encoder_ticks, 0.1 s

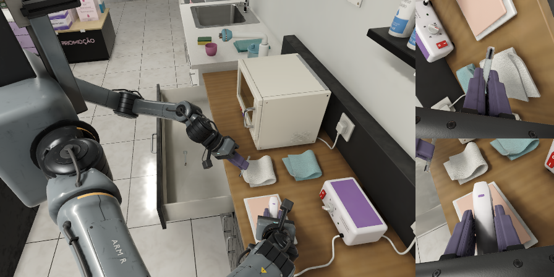R joints 87 99 -119 110 -12 19 -118, 439 -423 980, 62 54 -57, 66 -75 0, 29. L joints 47 1 -65 86 -39 -51 134, 505 -221 978, 47 -55 -69, -10 74 -66, 8. Torso joints 471. Base. Camera 46 -665 1700, 42 60 -68, 80 -60 -4
3040,3173,691,3304,1907,2269,702,29,2577,2056,1309,3028,1605,1466,3568,8,471,0,0,2048

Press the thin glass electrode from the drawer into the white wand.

3040,3174,692,3305,1906,2268,703,0,2573,1999,1287,2967,1718,1474,3581,0,471,0,0,2048
